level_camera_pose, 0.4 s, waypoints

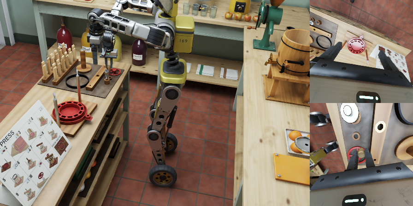R -244 1186 1978, 0 100 -1, -100 0 4, 20. L -239 846 1505, 0 100 0, -6 0 -100, 110. Base. Camera 1273, 3 60 80, 100 -5 0
R439797745500600499400500504020 L440712626500600500494500400110 B500500500

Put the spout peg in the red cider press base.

R431793777500600499401500510000
